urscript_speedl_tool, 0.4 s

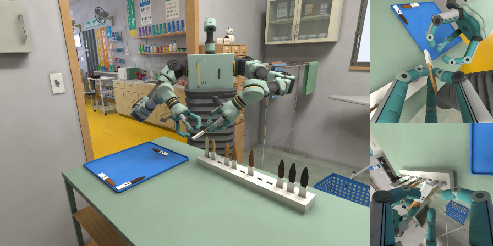R 26 339 956, 53 71 -46, 15 46 87, 43, tips 0 -30 133, 25 15 132, -25 15 132. L 98 312 936, -70 69 19, -44 -62 65, 7, tips 0 10 147, 10 -7 146, -11 -7 146. Base. Camera 487, -1 29 96, 100 3 0

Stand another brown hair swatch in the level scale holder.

speedl(in_tool([0.134, 0.086, -0.059, -0.33, 0.53, 0.64]), a=5) # right
rq_move(177) # right
set_thumb([0.000, 0.000, 0.000]) # right
set_index([0.003, -0.001, 0.000]) # right
set_middle([0.000, 0.000, 0.000]) # right
speedl(in_tool([0.031, -0.032, -0.033, 0.67, -0.59, 1.30]), a=5) # left
rq_move(255) # left
set_thumb([0.000, 0.000, 0.000]) # left
set_index([0.000, 0.000, 0.000]) # left
set_middle([0.000, 0.000, 0.000]) # left
set_base([0.000, 0.000, 0.000])
